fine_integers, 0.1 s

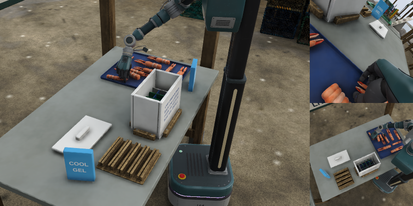R 489 -170 20, 0 1 -100, 25 97 1, 15, tips 15 26 125, 15 68 125, 6 44 74, -10 40 66, -21 39 60. Base. Camera 316 1521 1063, 0 -81 -58, -100 -3 4
48939,-17035,2025,3988,31131,138,1500,1497,2583,12479,1470,6765,12491,620,4399,7415,-1009,4036,6593,-2137,3923,5967,0,0,0

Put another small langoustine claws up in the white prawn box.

48940,-17015,2028,3982,31124,110,716,1497,3182,12479,1470,6365,12591,611,4399,7412,-1044,4044,6544,-2104,3931,5904,-9,1,0
